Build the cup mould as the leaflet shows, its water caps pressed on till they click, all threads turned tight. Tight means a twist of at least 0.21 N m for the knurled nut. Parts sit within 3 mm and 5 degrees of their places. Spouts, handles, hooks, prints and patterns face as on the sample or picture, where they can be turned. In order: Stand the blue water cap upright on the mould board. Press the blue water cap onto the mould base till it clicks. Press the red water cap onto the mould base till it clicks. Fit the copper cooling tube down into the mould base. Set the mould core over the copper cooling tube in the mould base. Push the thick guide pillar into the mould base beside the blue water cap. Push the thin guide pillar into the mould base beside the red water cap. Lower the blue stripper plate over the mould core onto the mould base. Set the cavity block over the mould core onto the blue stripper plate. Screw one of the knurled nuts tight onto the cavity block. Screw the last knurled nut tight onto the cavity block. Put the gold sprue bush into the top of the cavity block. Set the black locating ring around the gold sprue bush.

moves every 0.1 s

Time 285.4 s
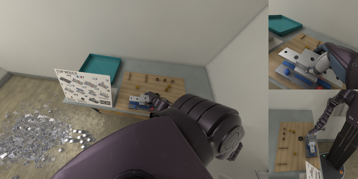C562 R519652314459591506514500599049t511508605i517570605m503570606r489570602l476569592e585600245 E472562

R499498499
R499501499
R499502499
R499502499
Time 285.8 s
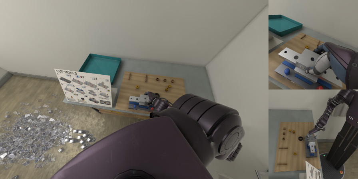C562 R519653314459591506514500599049t511508605i517569605m503570606r489570602l476569591e585600244 E472562

R499501499
R500500499
hold
hold
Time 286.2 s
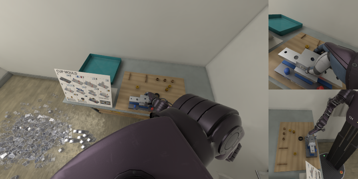C562 R520654314459591506514500599049t511508605i517569605m503570606r489570602l476569591e585601244 E472562

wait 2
R499498499499500500500
hold
R500500499
R500501499499500499500
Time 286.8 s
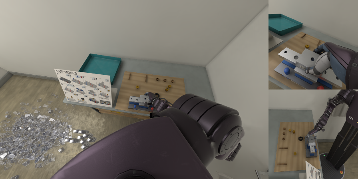C562 R520655314458591505514500599049t511508605i517569605m503570606r489570602l476569591e585601244 E472562

R499502499
R499502499
R500502499500500500500
R500501499t506555474m501479494l501494501
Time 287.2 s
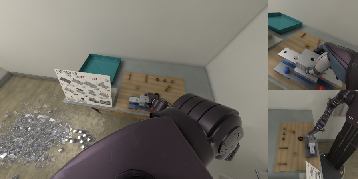C562 R520657314459591505514501599049t511508605i517569605m503570606r489570602l476569591e584601244 E472562

hold
hold
R499498499
Rl500496500
hold
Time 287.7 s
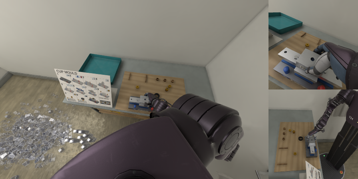C562 R520657314459591505514501599049t511508605i517569605m503570606r489570602l476569591e584602244 E472562

hold
R499500500l500495501
R499503500
R499506500
R500506499
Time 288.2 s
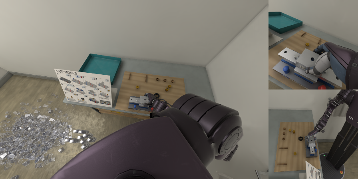C562 R519659314459591505514501599049t511508605i517569605m502570606r489570602l476569592e583602244 E472562

R500506499
R499506499
R499506500
R498507500
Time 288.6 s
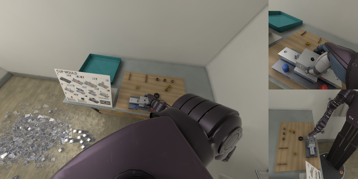C562 R519662314459591505514501599049t511508605i517569605m502570606r489570602l476569592e581603244 E472562

R499505500
R499503499
hold
hold
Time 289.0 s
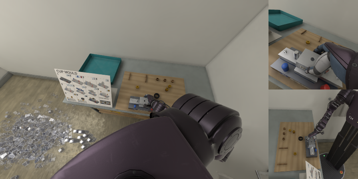C562 R519665314459591505514501599049t511508605i517569605m502570606r489570602l476569592e581604243 E472562

hold
R499500500t502532493i501485498m501489498r501495499l500498500
Rt500501500i500500501m500499500r500500501l499500500
Rt500498500i500502500m500502500r500502500l500502500
Rt500496499i500504500m500504500r500504500
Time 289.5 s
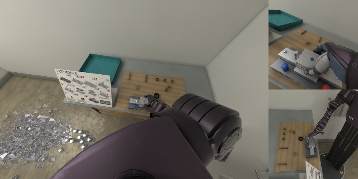C562 R519665314459591505514501599054t511505605i517571606m502571606r489571603l476571592e580604244 E472562

Rt500489498i500510500m500510500r500511499l500507499
Rt501484497i500516499m501518499r500517500l500512497
Rt501491499i501512499m501512499r500511500l501509498
Rt501499501i501503500m501503500r501502500
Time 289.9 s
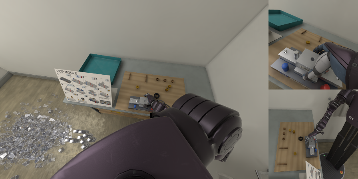C562 R520665314459591505514501599080t512492603i517586605m503586605r489586603l477582589e581604244 E472562

Rt500504502i501496500m500496500l500501499
Rt500504501i500496500
hold
Rr500499500
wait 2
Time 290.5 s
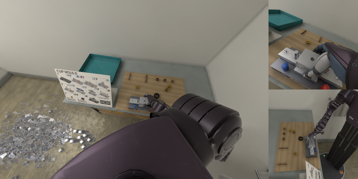C562 R520665314459591505514501599072t512497604i518582605m503582605r490582602l477579590e581604244 E472562

R499494501t500513500i500487500m500488500r500489500l500494502
R499487502e508494507
R497480508500497499500m500489500r500489500l500495501
R494479517500494497500t500504500i500501500m500502500r500496500l499501500
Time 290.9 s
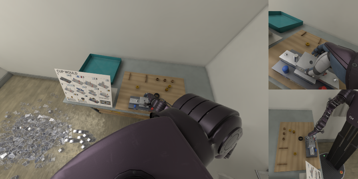C562 R519659316460591504512501599050t512507604i518569605m503570605r490571602l478571593e583603247 E472562

R489482530500489495500t501507501i500501501m500503500l499504499
R486488537500486493500t501511500i500496500m500498500r500499500
R486492540500483491500t500501500i500497500l500499500
R487495538500483491500t500502500i500499500m500498500l500496500
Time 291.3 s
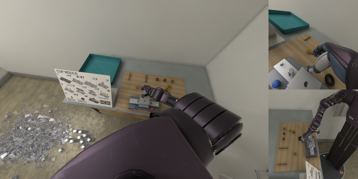C562 R515655329469595497492501600042t513513604i518568605m503570605r490570602l477573592e585601266 E472562

R487498536501483491500t499496500i500501500m500498500
R488501533502483492500
R488503532503483492500
R489507531503483492500
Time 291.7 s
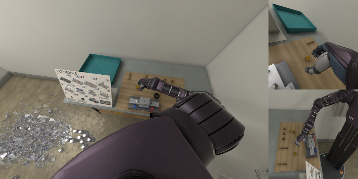C562 R511656341480598494472500596045t512511605i518569606m503569605r490570602l477571592e582598285 E472562

R489512531503483492500t500499500
R489517529504483492500
R490523524504483493500
R491528520505484493500
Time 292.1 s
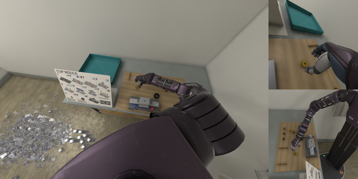C562 R508664353493600495448500585046t512510605i518569606m503569605r490570602l477571592e574598296 E472562

R494530514504486494500
R495529508504488495500
R497525503503491497500
R499518501502494498500
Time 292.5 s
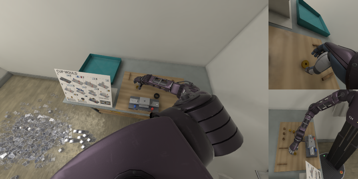C562 R506675357499600499436500576046t512510605i518569606m503569605r490570602l477571592e567600300 E472562

R499510499
R499503499501499499500
R499500499
hold
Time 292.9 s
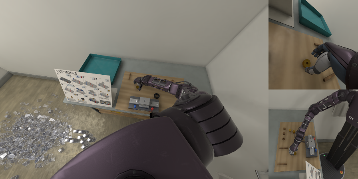C562 R506676357500600500434500575046t512510605i518569606m503569605r490570602l477571592e565601301 E472562

hold
hold
hold
R499499499
hold
hold
R500499499
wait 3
R499503499t500502500i500499500m500499500r500496500l500496500
R500508499t501507500i500496500m500498500
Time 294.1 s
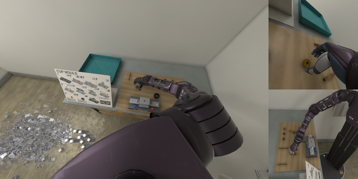C562 R507677357500600500434500575045t512511605i518568606m503568605r490568602l477569592e566601300 E472562

R500513499t500502500i500499500m500499500
R500515499t500506499i500497499m500498499
R500513499t500501500i500498500m500499500
R500510499t500506499i500496499m500498499
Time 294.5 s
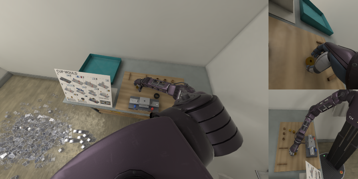C562 R507683357500600500434500575037t513516604i518565605m503566605r490566602l477567592e563603300 E472562

R499506499t500498500i500499500m500498500
hold
hold
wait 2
Rt500504500i500496500m500496500r500495500l500496500
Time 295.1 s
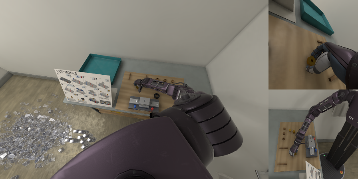C562 R507684357500600500434500575037t512514604i518564605m503564605r490566602l477567592e562603300 E472562

hold
Ri500496500m500496500r500495500l500496500
Rt500503500i500496500m500496500r500494500l500496500
Rt500503500i500496500m500496500r500494500l500495500
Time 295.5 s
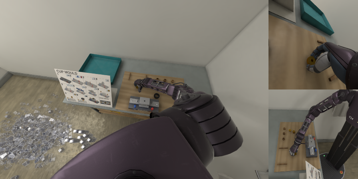C562 R507684357500600500434500575029t513518604i517560605m503560605r490560603l477562592e562603300 E472562

Rt500503500i500496500m500496500r500494500
Rt500501500i500496500m500496500r500494500l500495500
Rt500499500i500501500m500496500r500494500l500495500
Rt500501500i501500500m500501500r500496500
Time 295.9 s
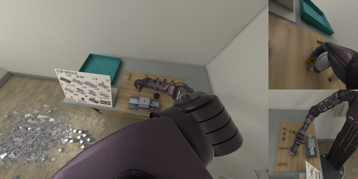C562 R507684357500600500434500575026t512518604i518557605m503556605r490552603l477556592e562603300 E472562

Rt501506499i500498500m500501500r500499500l500497500
Rt501511498i500495499m500500499
Rt500506499i499497499
Rt500505499i500496499m500497499
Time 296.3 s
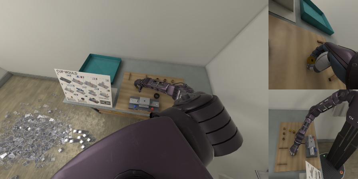C562 R507684357500600500434500575024t513520604i518557605m503557605r490551603l477553592e562603300 E472562

Rt500506499i500495499
Rt500507499i500494499
Rt500508499
Rm500497500l500499500
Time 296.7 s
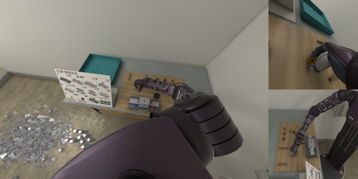C562 R507684357500600500434500575024t512520604i518557605m503556605r490551603l477553592e562603300 E472562

R499498499t501509498i499494499r500499499
R499493499t501510498
R499485498
R498475495500499500500i500493498m501496499
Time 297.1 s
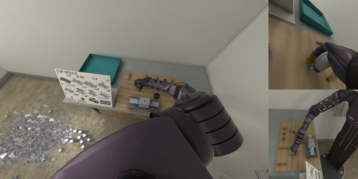C562 R507680357500600500434500575023t512520604i518557606m503556606r490550602l477552592e563602300 E472562

R496467489500497500500
R492463477500496500500t501511498i500492498
R488464466500495500500t501512497m500496498
R485469456500494500500
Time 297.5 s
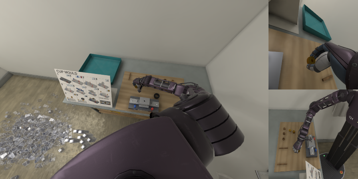C562 R504668349500600500431500572023t512520605i518556605m504556606r490550602l477552592e572599297 E472562

R483476451500493500500
R481484448500494500500e510502486
R481490448500494500500
R483497453499495500500
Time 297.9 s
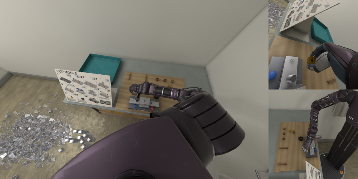C562 R497660327500600501424500565023t512521604i518557606m503556605r490550602l477552592e576600292 E472562

R486503462499496500500
R490507474
R494509484500498500500
R497506492
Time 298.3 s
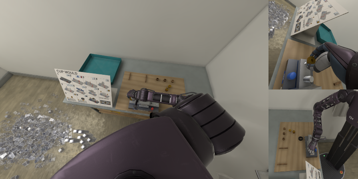C562 R493663318500600501422500563023t512521604i518557606m503556605r490550602l477552592e575603287 E472562

hold
hold
R499500500
hold
hold
hold
hold
hold
R499500500
hold
hold
R499500500
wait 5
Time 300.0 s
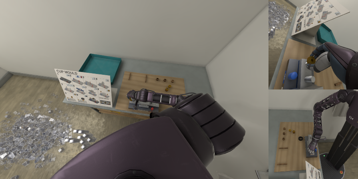C562 R493663317500600500422500563023t512521604i518557606m503556605r490550602l477552592e575604286 E472562

R500500499500500501500
R501501500500500502500
R501502500500500502500
R500504500
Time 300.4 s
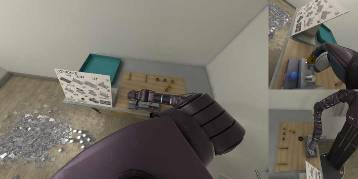C562 R494664318498600500422498563023t512521604i518557606m503556605r490550602l477552592e576603286 E472562

R499504499t502511498
R498504499
R498504499
R499503500
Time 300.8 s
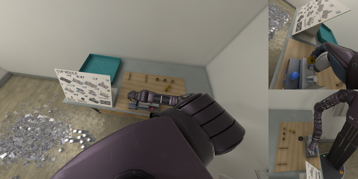C562 R494666317498600500422498563023t513520605i518557606m503556605r490550602l477552592e575604285 E472562

R500502500
hold
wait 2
R499501500
R499502500
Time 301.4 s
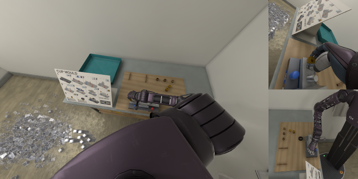C562 R494666317498600500422498563023t513520605i518556606m503556605r490550602l477552592e575604285 E472562

R498503499
R498502499500502500500
R499501499500508500500
R499501499500515500500
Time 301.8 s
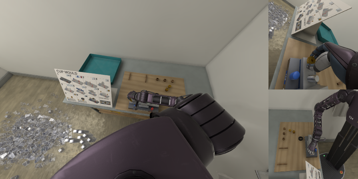C562 R493667318498600500425498566023t513520605i518556606m503556605r490550602l477552592e574605284 E472562

R499501499500519500500
R499501500500520500500
R499501500500521500500
R499501500500520500500
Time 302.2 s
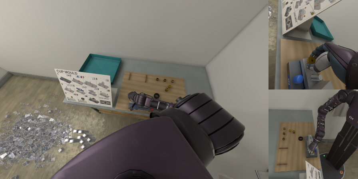C562 R493667318498600501444498583023t512520605i518556606m503556605r490550602l477552592e570611275 E472562

R500501500500514499500
hold
hold
hold
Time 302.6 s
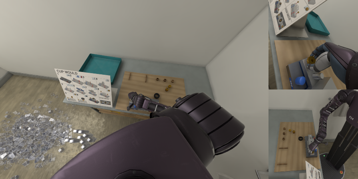C562 R494667318498600501455499589023t512521605i518556606m503556605r490550602l477552592e567614271 E472562

R502501503500500499500t501506499i499496499m500498500
R505502506499500498500t499500500i500499500m500500501
R509502512t499498500i500502500m500503500r500502500l500502500
R509501516t498497500i500504500m500506500r500505500l500505500
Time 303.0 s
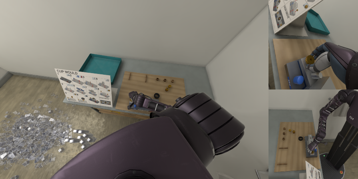C562 R495667319500600500455500589025t514519605i518557606m503555605r490550602l477552592e568613273 E472562

R500500515t500491500i500511500m500511500r500512500l499515500
R490499511t500488500i500513500m500512500r500517501l499518500
R484499500t500491500r500516500l500515500
R482499491m500505500r500510500
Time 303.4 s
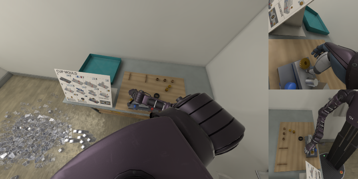C562 R495667324500600500455500589046t511509605i518568606m503567605r490564602l476568592e565613275 E472562

R481500492t504500500i499501500e487506500
R480500500t508503500
R483500511t509506500
R490499519t508511500
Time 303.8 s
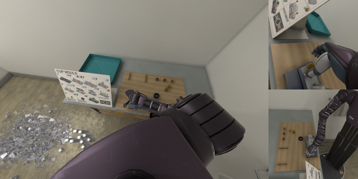C562 R488668323500600500455500589059t512499604i518571606m503570605r490571602l477573592e560616277 E472562

R506500527t502513500
R521500528t496512500
R524500507t491509500
R515501479t491502500
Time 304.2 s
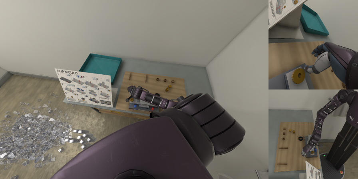C562 R493667331500600500455500589045t519512604i517571606m503570605r490571602l477573592e564613280 E472562

R500500470t496497501
R488500475t498493501
R480500488t503490501
R477500498t510493501
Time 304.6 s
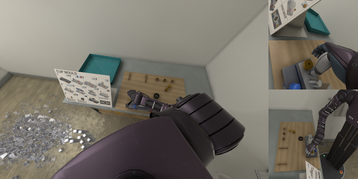C562 R492668322500600500455500589049t503508604i517571606m503570605r490571602l477573592e562615274 E472562

R481500510t513500501
R489499520t512507501
R506500528t505511501
R521500528t499512500
